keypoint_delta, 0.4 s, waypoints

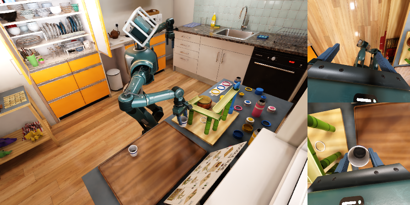R 147 722 717, 19 97 -15, -65 1 -76, 57. L 130 508 1552, 1 100 0, 37 -1 -93, 110. Base. Camera 896, -4 62 79, 100 6 0

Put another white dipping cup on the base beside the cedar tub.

R565417548495499494505499506 L500500500 B500500500
